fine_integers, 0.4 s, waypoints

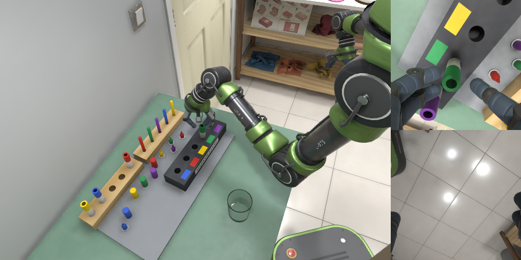R 660 -186 82, 0 0 -100, 100 0 0, 126, tips 0 -75 146, 12 74 147, -12 74 147. L 502 468 128, 3 -4 -100, 24 97 -3, 33, tips 0 25 146, 12 -25 147, -12 -25 147. Base. Camera -204 572 935, 64 -8 -76, -20 -98 -8
66025,-18611,8162,-22200,-22202,44,12610,0,-7485,14559,1151,7362,14674,-1152,7362,14674,50226,46769,12797,3765,30850,-526,3276,0,2517,14579,1152,-2479,14692,-1152,-2458,14684,0,0,0

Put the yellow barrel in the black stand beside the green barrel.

66020,-18587,8172,-22202,-22204,51,12610,0,-7483,14560,1152,7360,14675,-1152,7360,14675,43048,61088,15894,3063,31116,-270,3213,0,2509,14584,1151,-2379,14692,-1152,-2356,14684,0,-5,-2
